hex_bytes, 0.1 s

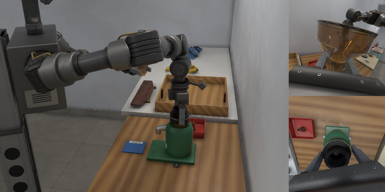R 125 588 1087, 0 100 0, 8 0 -100, 88. L -15 503 1386, 59 0 -81, -81 0 -59, 50. Base. Camera 1553, -1 42 91, 100 2 0

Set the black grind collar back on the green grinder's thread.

80080080C8007FE571120800800800800800800A2E800800800
